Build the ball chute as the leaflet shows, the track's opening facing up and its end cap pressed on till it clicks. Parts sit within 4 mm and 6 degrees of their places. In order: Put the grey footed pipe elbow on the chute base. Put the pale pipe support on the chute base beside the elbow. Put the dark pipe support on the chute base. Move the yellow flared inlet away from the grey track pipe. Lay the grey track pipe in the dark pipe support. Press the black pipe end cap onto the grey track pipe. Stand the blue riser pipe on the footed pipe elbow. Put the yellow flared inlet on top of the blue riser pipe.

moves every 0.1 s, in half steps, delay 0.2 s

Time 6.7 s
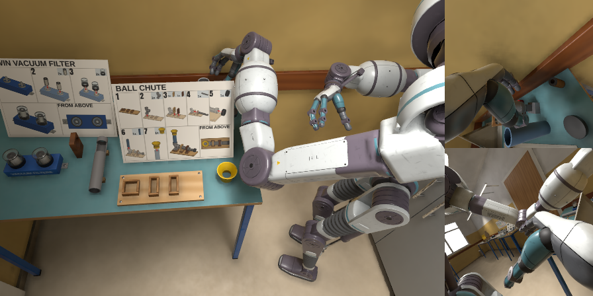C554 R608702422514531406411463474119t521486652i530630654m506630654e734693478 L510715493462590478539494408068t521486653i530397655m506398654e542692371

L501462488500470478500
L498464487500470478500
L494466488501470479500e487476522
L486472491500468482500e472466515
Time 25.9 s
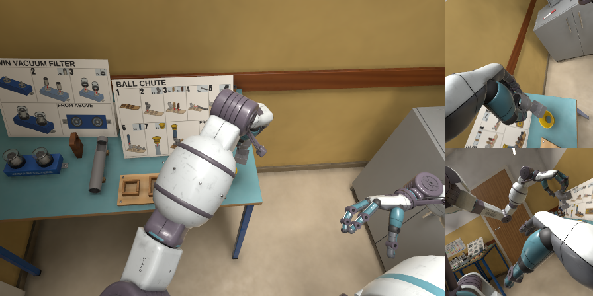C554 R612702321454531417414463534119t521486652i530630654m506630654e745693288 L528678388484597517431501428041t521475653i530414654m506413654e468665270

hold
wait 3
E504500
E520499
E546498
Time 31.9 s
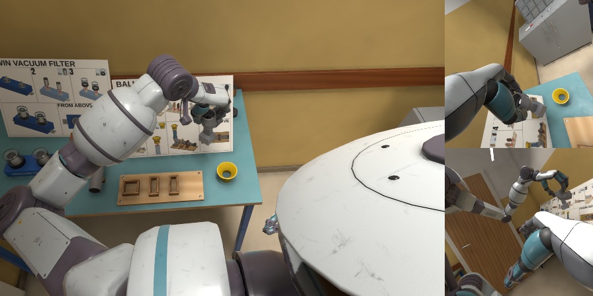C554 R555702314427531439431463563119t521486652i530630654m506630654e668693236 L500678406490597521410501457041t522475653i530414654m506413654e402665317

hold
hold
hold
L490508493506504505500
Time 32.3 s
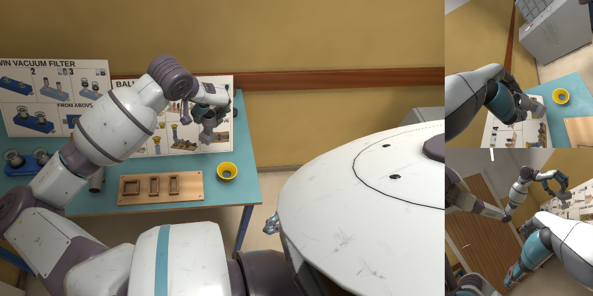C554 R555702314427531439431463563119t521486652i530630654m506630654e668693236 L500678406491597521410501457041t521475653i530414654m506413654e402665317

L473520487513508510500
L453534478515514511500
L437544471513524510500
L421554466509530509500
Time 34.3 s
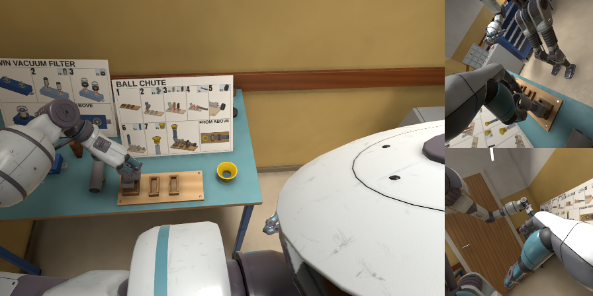C554 R555702314427531439431463563119t521486652i530630654m506630654e668693236 L432712379511597522408501540041t521475653i530414654m506413654e377645276

hold
hold
hold
hold
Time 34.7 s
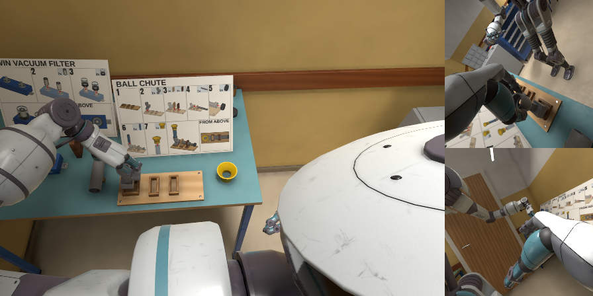C554 R555702314427531439431463563119t521486652i530630654m506630654e668693236 L432712379510597521408501540041t521475653i530414655m506413654e377645276

hold
L501502498499500497500
L499506497500502496500
L498508495501502494500
L498508495501500494500
L500508496501500494500
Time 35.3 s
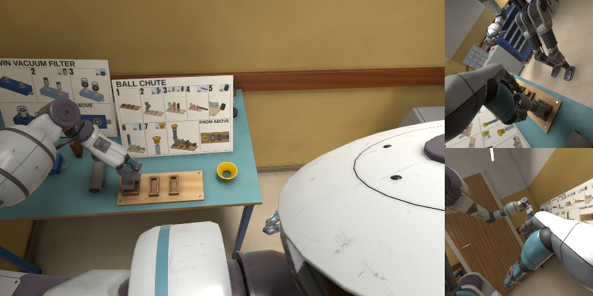C554 R555702314427531439431463563119t521486652i530630654m506630654e668693236 L432713378512597521409503541041t521475653i530414655m506413654e377646276

L501508498
L500510500
L500510500
L500508500
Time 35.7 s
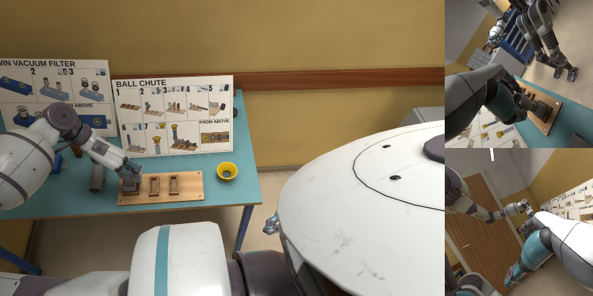C554 R555702314427531439431463563119t521486652i530630654m506630654e668693236 L432715378516596521409506541041t521475653i530414655m506413654e377646275

L500508500
L500508500
L500510500
L500508500
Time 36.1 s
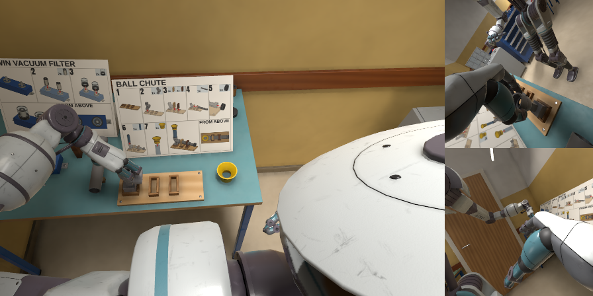C554 R555702314427531439431463563119t521486652i530630654m506630654e668693236 L432717378516596521409506541041t521475653i530414655m506413654e378647275

L500508500
L500508500t503484497
L500508500
L500506500
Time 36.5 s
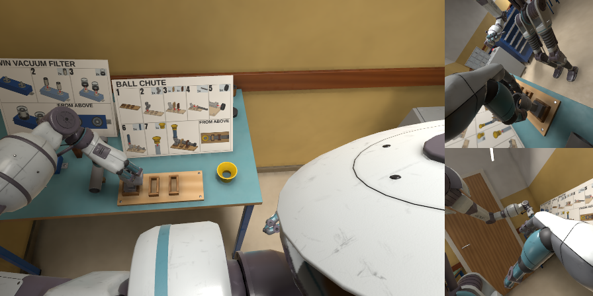C554 R555702314427531439431463563119t521486652i530630654m506630654e668693236 L432719378516596521409506541041t521475653i530414655m506413654e378648276

L500506500
L500506500
L500500500
L500498500
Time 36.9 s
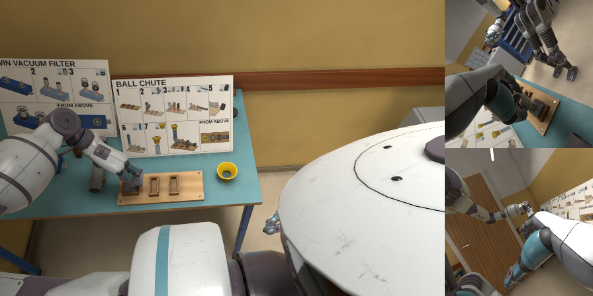C554 R555702314427531439431463563119t521486652i530630654m506630654e668693236 L432719378516596521409506541041t522475653i530414655m506413654e378648276

hold
hold
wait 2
Lt501489498i500507498m500503499
Lt500498500i500502500m500501500
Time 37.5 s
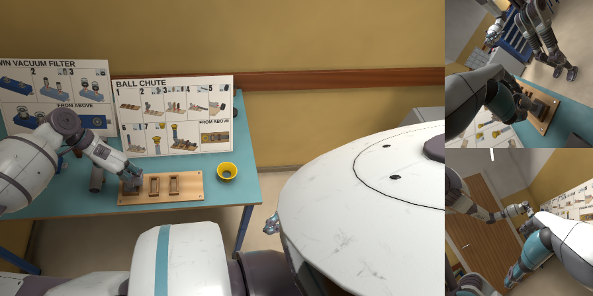C554 R555702314427531439431463563119t521486652i530630654m506630654e668693236 L432719378516596521409506541044t522476653i530413655m506412654e378648276

Lt500501500i500499500m500499500
hold
Lt500501500i500499500m500499500
Li500499500m500499500
Lt500503500i500496500m500496500
Lt500507500i500491500m500492500
Lt500508500i500490500m500491500
Lt500505500
Lt499501500
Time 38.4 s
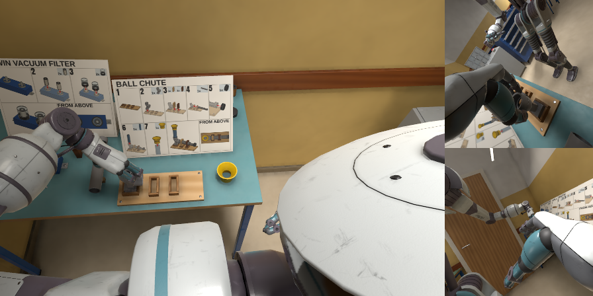C554 R555702314427531439431463563119t521486652i530630654m506630654e668693236 L432719378516596521409506541054t522481653i530406655m506406654e378648276

hold
Lm500499500
Lt500499500
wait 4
L500502500
hold
hold
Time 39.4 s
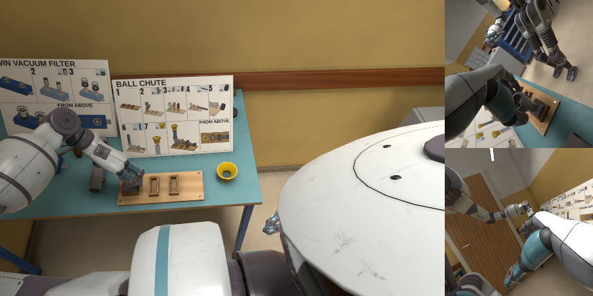C554 R555702314427531439431463563119t521486652i530630654m506630654e668693236 L432719378516596521409506541062t521483653i530401655m506401654e378648276

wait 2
Lt500504501i498494501m500509497
Lt500515501i496483501m501530481
Lt500523500i493478500m502542457
Lt500525498i493480498m502533448
Lt500518497i495486497m502521455
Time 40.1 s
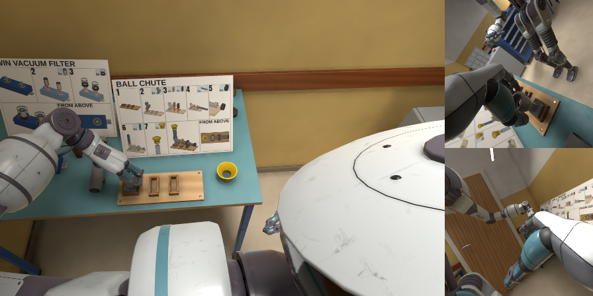C554 R555702314427531439431463563119t521486652i530630654m506630654e668693236 L432719378516596521409506541066t521492655i528390656m507421644e378649276

Li498492498
Lm500502491
hold
hold
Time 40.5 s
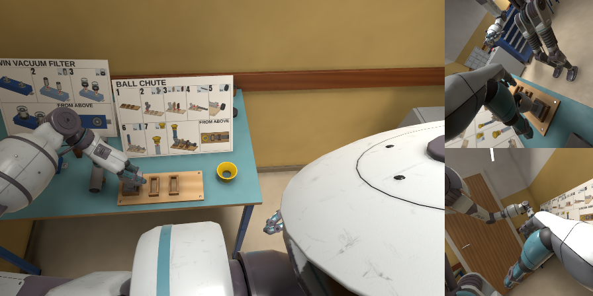C554 R555702314427531439431463563119t521486652i530630654m506630654e668693236 L432719378516596521409506541085t521513652i522371653m508445595e378648275

L498474495t500494501
L490450489t500490501i500504501
L484426488503500495500t500488501i499507501
L486418491506498487500t500488501i500510502
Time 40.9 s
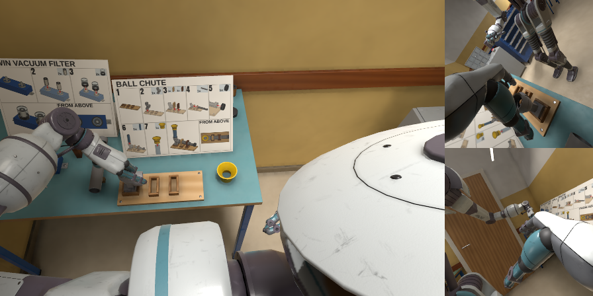C554 R555702314427531439431463563119t521486652i530630654m506630654e668693236 L432716377516596521409506541082t521511652i522371653m508446593e377645274

L493406506506490483500t500489501i500510501
L501400522503480479500t500489500i500510500
L506400540500472480500t500494500i500511500e493472497
L507406552499470482500t500496500i500510500
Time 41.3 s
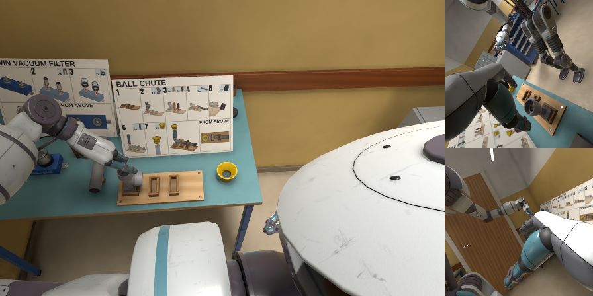C554 R555702314427531439431463563119t521486652i530630654m506630654e668693236 L430697377523594525408513536061t521496654i522383655m508446593e374637269

L509410561499468484500t500496500i500504500
L510418569496466485500i500504500
L511422576495464487500t500498500m500500499
L510432582492464488500t500494500i500508500m500500497
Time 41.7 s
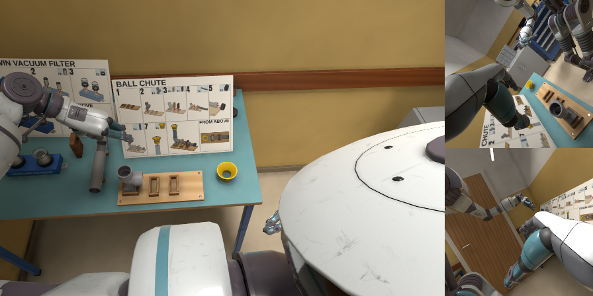C554 R555702314427531439431463563119t521486652i530630654m506630654e668693236 L432677389527591530404524514050t521490653i522393655m508446593e374636273

L509440586492464490500t500499500i500501500m501500500e511512553
L506450587491464491500t500495500i500504500m501500500e511508556
L505460588490464493500t500502500i500497500m500500502e514508560
L504470590490464493500e518508561
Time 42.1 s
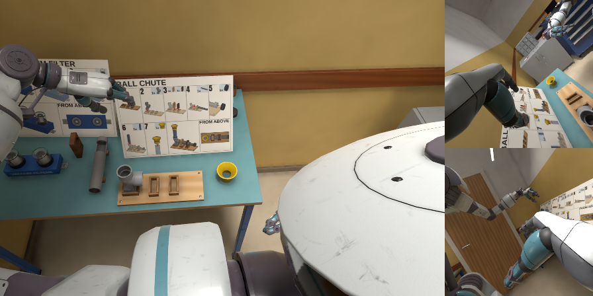C554 R555702314428531439431464563119t521486652i530630654m506630654e668693236 L434662406527592530406532487044t522486653i521398655m509446592e376638284

L502482591487464494500e520506562
L500492590486464496500
L500502590487464499500
L499510592487464499500
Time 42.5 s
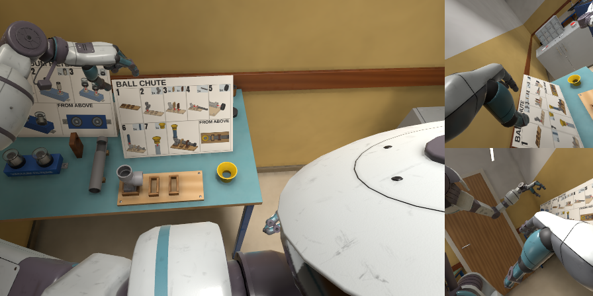C554 R555702314428531439431463563119t521486652i530630654m506630654e668693236 L434657425523593527415533460046t522487653i521396655m508446593e381640299

L498520590487464500500
L496530589486464502500
L495536586485464504500e529494562
L496546584485464504500
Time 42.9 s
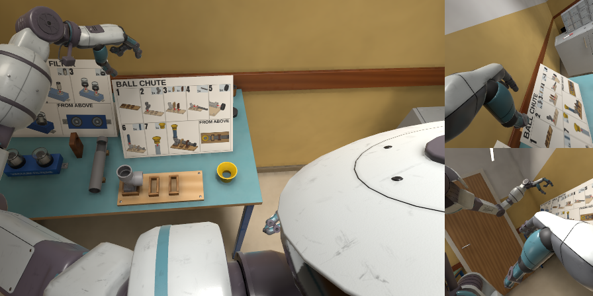C554 R555702314428531439431463563119t521486652i530630654m506630654e668693236 L434660444518596521429528436046t522488653i522396655m508446593e388641313

L496554580487464505500
L497562578486464507500
L496570575485464508500
L498578572484466510500
